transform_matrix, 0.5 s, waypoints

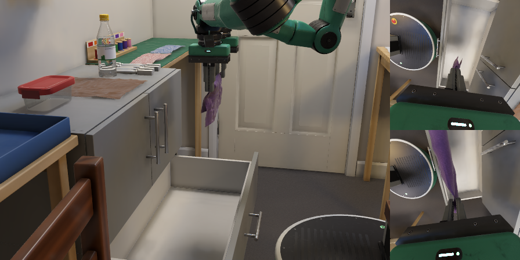R 503 -96 835, 0 -1 -100, 100 1 0, 8. L 499 106 836, -1 0 -100, 100 0 -1, 2. Base. Camera 258 1330 1127, 21 -92 -32, -97 -23 0
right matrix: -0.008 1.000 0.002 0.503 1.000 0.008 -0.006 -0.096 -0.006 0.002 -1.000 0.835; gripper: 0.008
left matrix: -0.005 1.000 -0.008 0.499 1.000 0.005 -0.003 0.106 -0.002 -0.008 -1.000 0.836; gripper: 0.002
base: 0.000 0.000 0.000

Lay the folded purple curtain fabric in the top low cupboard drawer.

right matrix: -0.008 1.000 0.003 0.503 1.000 0.008 -0.004 -0.096 -0.004 0.003 -1.000 0.709; gripper: 0.004
left matrix: -0.006 1.000 -0.007 0.499 1.000 0.006 -0.001 0.106 -0.001 -0.007 -1.000 0.710; gripper: 0.000
